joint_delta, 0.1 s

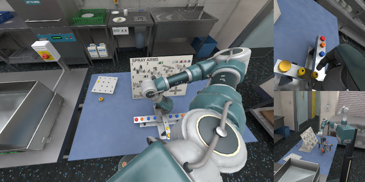R joints 89 78 -120 139 -102 107 20, 221 -322 119, -2 -2 -100, -70 -71 3, 11, tips 15 29 124, 15 65 125, 7 44 71, -9 40 62, -21 39 56. Torso joints 798. Base. Head -35 54. Camera 112 -47 650, 48 -33 -81, -57 -82 0

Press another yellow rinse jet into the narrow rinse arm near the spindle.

R508508508507509512497499t500501500i500499500m500500502r500501502l500500503 B500500500
